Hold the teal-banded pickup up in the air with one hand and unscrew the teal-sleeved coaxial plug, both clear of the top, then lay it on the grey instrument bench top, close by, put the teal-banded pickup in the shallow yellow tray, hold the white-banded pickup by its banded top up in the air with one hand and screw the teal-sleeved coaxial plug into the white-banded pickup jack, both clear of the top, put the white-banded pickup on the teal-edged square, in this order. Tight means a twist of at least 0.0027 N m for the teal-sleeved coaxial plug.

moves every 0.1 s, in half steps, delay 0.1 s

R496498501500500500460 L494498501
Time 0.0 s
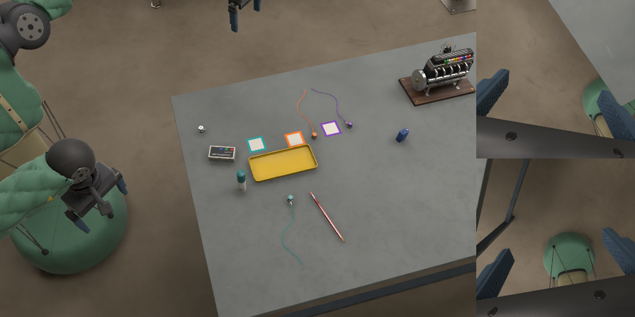C558 R418723355500600500440500420110e314682284 L501725522499600500441499419110e409682609

R505494495504506497460 L491512493500504500500
R522490487509516493460 L485536482500508500500
R539488478515524490460 L483560466500512498500
R550486472520532487474 L482574448500516498460
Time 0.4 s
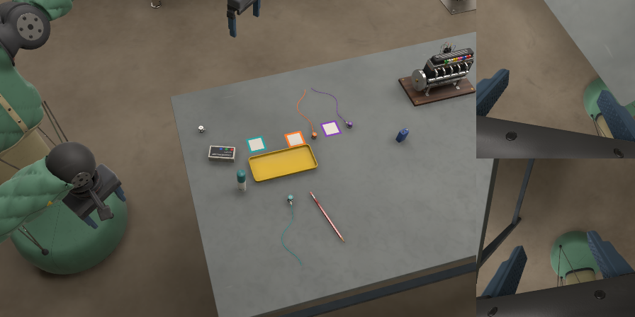C558 R421722353503600504434505425065e313683284 L500731519499600500438499422110e410683609

R545488477521530489500 L488560447500516500460
R532490483515520492500 L494534460500510500460e556678467
R521490491509514495500 L500514472500506500475e551678460
R515490492508512497500 L498510476500506500500e544648455
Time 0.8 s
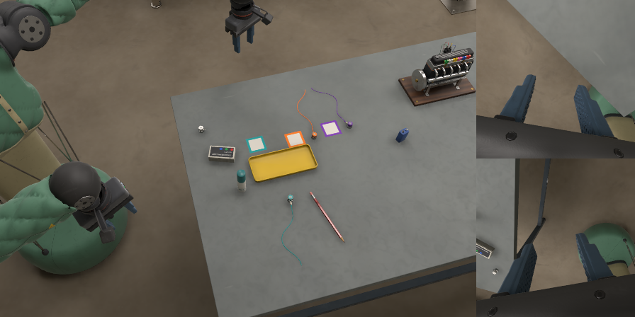C558 R431720348511598515423518439050e313687283 L499742509500600500431499428045e417703606

R515492490508512497500 L496508472500506500500e541616451
R515494490509512495500 L498508470500506500500e536594454
R517494489509512495500 L501508467500506498500
R528488484514518496500e513512504 L509506452500508498500
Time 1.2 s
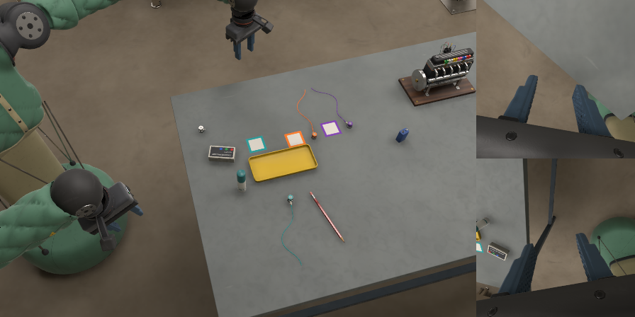C558 R434719347515597520418524448050e313689283 L499744503499600499428499431045e423723599

R543484479521526495500e517514506 L516504431500512500500
R553484474525530492500 L522504414500516500500
R556486471527532494500 L522502406502518500500e566554397
R556484469532534495500 L524498401502518498500e563522404
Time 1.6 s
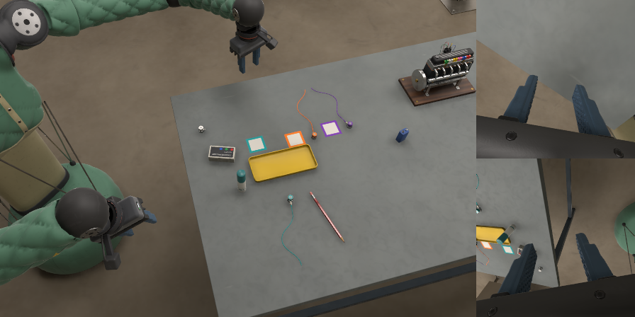C558 R444717342524592531411533468050e314691283 L504746488499600499421499438045e433739584

R558480469534534495500 L525496399500518498500e559512404
R560478469536536497500 L527498395498518498500e556504403
R562482469536534499500 L527500395500518500500e554482411
R566480466538534498500 L529500393500520500500e554466411
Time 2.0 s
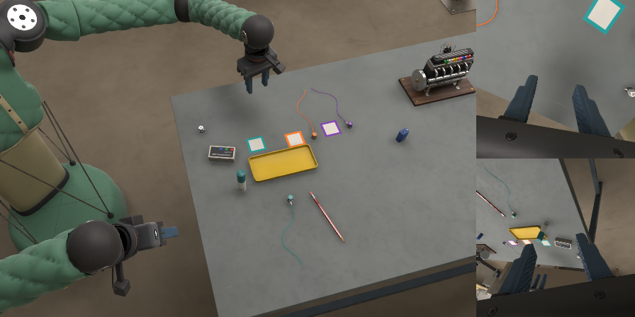C558 R458713335535582545408539501050e317697283 L510746466499600500414499449045e445741566

R564482468540532500500 L529498397500520498500e548456416
R564478468541530502500 L529498395498520498500e544452417
R562480469541528504500 L529498395498518498500e543446411
R562480469543526506500 L529500395498518498500e539450407
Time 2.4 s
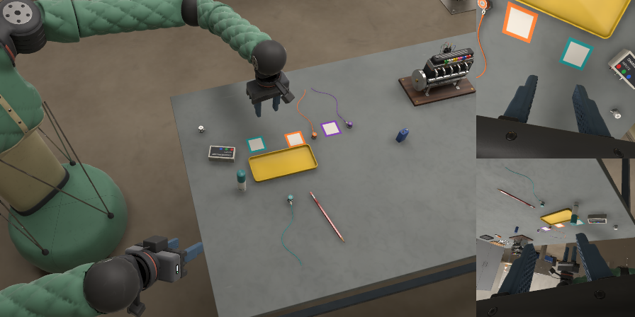C558 R472710328545568558411532532050e323703286 L516747443499600501407500463045e455731549

R562482469543524506500 L529500395498520498500e535468396
R560482471541522506500 L529502395498520498500
R553484474537518507500 L527512397500518498500
R545486477533516505500 L527522395500518498500
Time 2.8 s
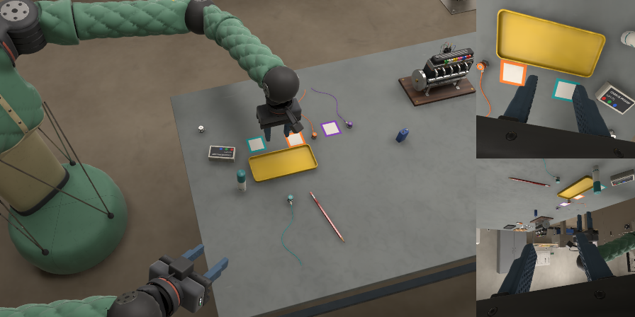C558 R486706321553551568417514554050e332708291 L523748420500600500403500476045e462723531

R534486483527512504500 L524534399500518500500
R522486487519508503500 L520544406498518500500
R511490494510506502500 L518550416498514498500
L514552431
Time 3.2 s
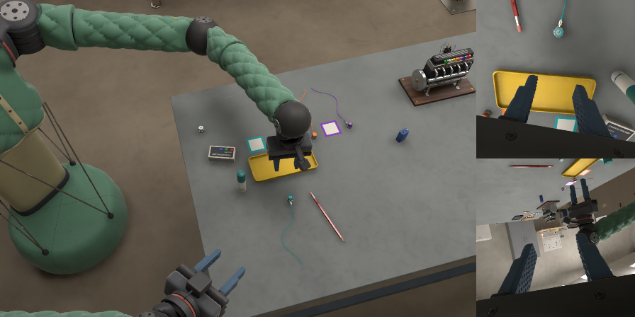C558 R493705318556540572421500561050e339712296 L529756399499600500401500489045e464725509

L510544448500502498500e497512426
L506536461
L501516480
hold
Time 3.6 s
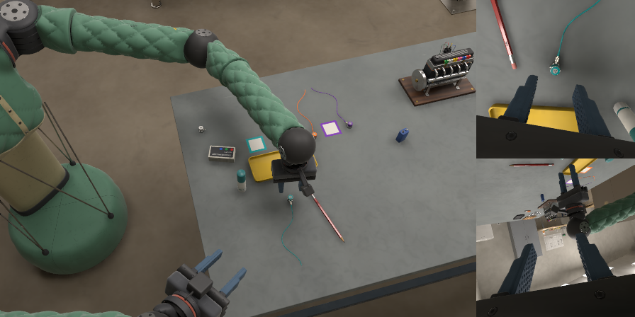C558 R494705318557540572422500562050e339712296 L531765388500600501400500491045e464727496

L498498502
R496496501
hold
L498496498
R496496499 L496494499
